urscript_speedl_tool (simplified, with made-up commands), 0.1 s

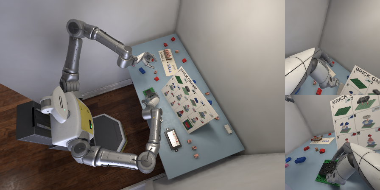R 8 1148 512, -35 61 71, 90 3 43, 27, tips 13 19 134, 17 77 135, 7 48 67, -11 47 60. L 38 892 641, 77 58 -25, -32 1 -95, 27, tips 14 -21 134, 16 -80 135, 7 -47 80, -11 -43 71. Base. Camera 1959, -5 91 41, 100 5 0

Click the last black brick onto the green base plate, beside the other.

right: speedl(in_tool([-0.008, 0.011, 0.026, 0.00, 0.00, 0.00]), a=5)
right: rq_move(225)
right: set_thumb([0.000, 0.000, 0.000])
right: set_index([0.000, 0.000, 0.000])
right: set_middle([0.000, 0.000, 0.000])
right: set_ring([0.000, 0.000, 0.000])
left: speedl(in_tool([0.000, 0.000, 0.000, 0.00, 0.00, 0.00]), a=5)
left: rq_move(191)
left: set_thumb([0.000, 0.000, 0.000])
left: set_index([0.000, 0.000, 0.000])
left: set_middle([0.000, 0.000, 0.000])
left: set_ring([0.000, 0.000, 0.000])
set_base([0.000, 0.000, 0.00])
